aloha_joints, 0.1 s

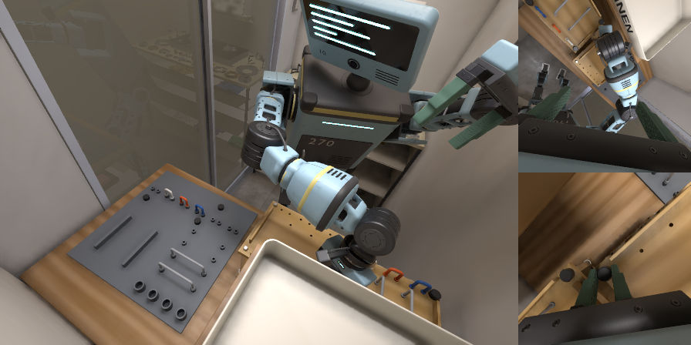R joints 123 9 -99 63 -93 93 -72, 622 -97 210, 16 -23 -96, -83 -56 0, 23. L joints 150 4 -75 41 -58 108 -112, 499 10 582, 3 -43 -90, 23 -88 42, 110. Torso joints 443. Base. Camera 851 -291 780, -72 2 -70, -7 99 10
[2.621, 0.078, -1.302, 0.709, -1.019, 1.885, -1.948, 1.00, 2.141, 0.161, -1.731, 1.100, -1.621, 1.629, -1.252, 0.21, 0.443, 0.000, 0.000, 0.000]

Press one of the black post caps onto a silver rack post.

[2.621, 0.078, -1.302, 0.709, -1.019, 1.885, -1.949, 1.00, 2.138, 0.162, -1.733, 1.102, -1.623, 1.625, -1.249, 0.00, 0.443, 0.000, 0.000, 0.000]
